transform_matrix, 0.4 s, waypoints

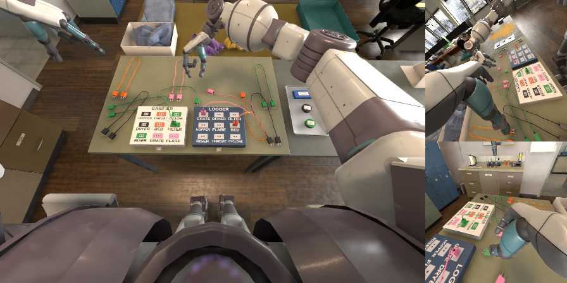R 663 86 164, -53 -2 -85, 1 100 -3, 19, tips 21 31 153, 23 85 155, 8 55 92. L 560 468 349, 0 0 -100, -26 97 0, 85, tips 22 14 152, 22 -129 153, 8 -54 93. Base. Head 0 69. Camera 92 0 696, 36 0 -93, 0 -100 0
right matrix: -0.848 0.006 -0.530 0.663 0.020 1.000 -0.020 0.086 0.530 -0.028 -0.848 0.164; gripper: 0.019; thumb: 0.021 0.031 0.153; index: 0.023 0.085 0.155; middle: 0.008 0.055 0.092
left matrix: -0.966 -0.260 0.003 0.560 -0.260 0.966 0.004 0.468 -0.004 0.003 -1.000 0.349; gripper: 0.085; thumb: 0.022 0.014 0.152; index: 0.022 -0.129 0.153; middle: 0.008 -0.054 0.093
base: 0.000 0.000 0.000
head: -0.001 1.198

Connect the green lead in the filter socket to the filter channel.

right matrix: -0.828 0.005 -0.561 0.655 0.020 1.000 -0.021 0.090 0.561 -0.028 -0.828 0.042; index: 0.022 0.085 0.155
left matrix: -0.966 -0.260 0.002 0.560 -0.260 0.966 0.004 0.468 -0.003 0.003 -1.000 0.348; thumb: 0.021 0.014 0.152; index: 0.023 -0.130 0.153; middle: 0.008 -0.054 0.094
